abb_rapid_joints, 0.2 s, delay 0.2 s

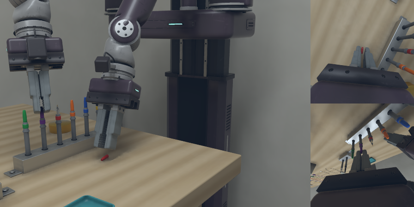R joints -19 64 10 59 25 32 -58, 602 51 113, 20 31 -93, -84 55 0, 6. L joints -12 28 86 34 135 -13 64, 522 131 34, 41 8 -91, 18 -98 -1, 13. Torso joints 802. Camera 982 553 251, -81 -54 -22, -55 83 -1
T_ROB_R: MoveAbsJ [-19.0,64.5,9.8,59.2,25.5,31.7,-58.0], vmax, fine, tool0;
T_ROB_R: g_MoveTo 5.6;
T_ROB_L: MoveAbsJ [-11.6,27.9,86.2,33.6,135.0,-13.2,64.4], vmax, fine, tool0;
T_ROB_L: g_MoveTo 13.2;
Set_torso [801.9];

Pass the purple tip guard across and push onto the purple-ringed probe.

T_ROB_R: MoveAbsJ [-19.0,64.8,9.9,59.1,25.7,31.5,-58.2], vmax, fine, tool0;
T_ROB_R: g_MoveTo 16.6;
T_ROB_L: MoveAbsJ [-11.9,31.9,86.8,29.6,133.2,-12.9,66.5], vmax, fine, tool0;
T_ROB_L: g_MoveTo 12.7;
